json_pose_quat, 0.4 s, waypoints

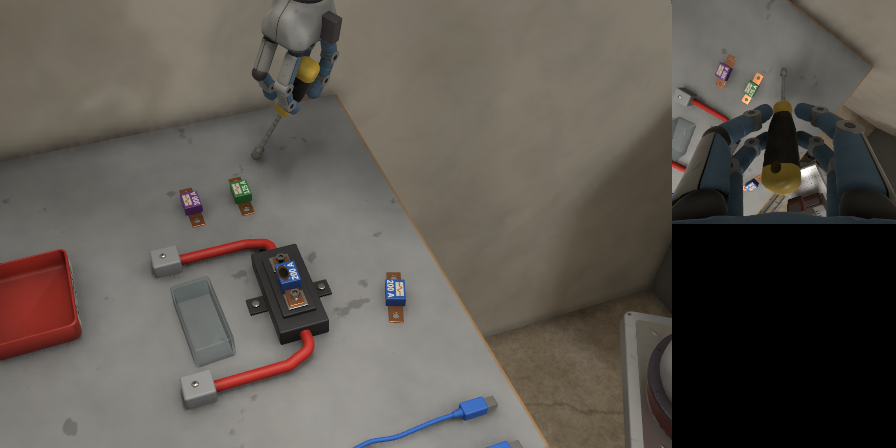R 881 -214 154, 15 -6 -99, -40 -92 0, 23, tips 18 -20 147, 18 20 147, -18 20 146, -18 -20 147. Base. Camera 643 572 715, 16 -69 -70, -97 -23 0
{"arm": {"position": [0.881, -0.214, 0.154], "rotation": [0.015, 0.975, -0.204, 0.083], "gripper": 0.023, "thumb": [0.018, -0.020, 0.147], "index": [0.018, 0.020, 0.147], "middle": [-0.018, 0.020, 0.146], "ring": [-0.018, -0.020, 0.147]}, "base": [0.000, 0.000, 0.000]}

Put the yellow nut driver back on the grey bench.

{"arm": {"position": [0.823, -0.189, 0.089], "rotation": [0.030, 0.967, -0.203, 0.152], "thumb": [0.018, -0.020, 0.146], "middle": [-0.018, 0.019, 0.146]}}
